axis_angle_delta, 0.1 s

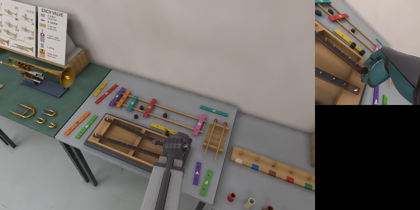R 557 288 73, 0 -2 -100, 95 33 -1, 27, tips 15 26 121, 24 68 123, 6 68 123, -9 31 77, -18 32 67. Base. Camera 111 7 1000, 47 44 -76, 69 -73 1

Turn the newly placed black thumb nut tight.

position: 0.1 0.0 0.0; rotation: 0.05 0.02 1.00 20.7; gripper: 2.7; thumb: 0.0 0.0 0.0; index: 0.0 0.1 0.0; middle: 0.0 0.0 0.0; ring: 0.0 0.0 0.1; little: 0.0 0.0 0.3
base: 0.0 0.0 0.0
